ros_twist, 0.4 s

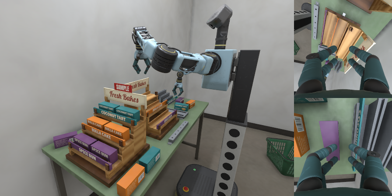R 464 -410 77, 6 0 -100, 100 1 6, 26, tips 19 -21 130, 19 21 131, -19 21 131, -19 -21 131. L 443 279 408, 9 -22 -97, 93 38 0, 28, tips 19 22 131, 19 -22 131, -19 -22 131, -19 22 131. Base. Camera -95 1050 532, 52 -80 -31, -84 -55 0

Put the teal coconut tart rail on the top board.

right_twist: {linear: {x: 0.087, y: -0.038, z: -0.026}, angular: {x: 0.00, y: -0.18, z: 0.00}}
right_gripper: {position: 0.018}
right_thumb: {thumb_x: 0.000, thumb_y: 0.005, thumb_z: -0.001}
right_index: {index_x: 0.000, index_y: -0.011, index_z: -0.001}
right_middle: {middle_x: 0.000, middle_y: -0.011, middle_z: -0.001}
right_ring: {ring_x: 0.000, ring_y: 0.011, ring_z: -0.001}
left_twist: {linear: {x: 0.001, y: 0.000, z: 0.000}, angular: {x: 0.00, y: 0.00, z: 0.00}}
left_gripper: {position: 0.027}
left_thumb: {thumb_x: 0.000, thumb_y: 0.000, thumb_z: 0.000}
left_index: {index_x: 0.000, index_y: 0.000, index_z: 0.000}
left_middle: {middle_x: 0.000, middle_y: 0.000, middle_z: 0.000}
left_ring: {ring_x: 0.000, ring_y: 0.000, ring_z: 0.000}
cmd_vel: {linear: {x: 0.000, y: 0.000}, angular: {z: 0.000}}
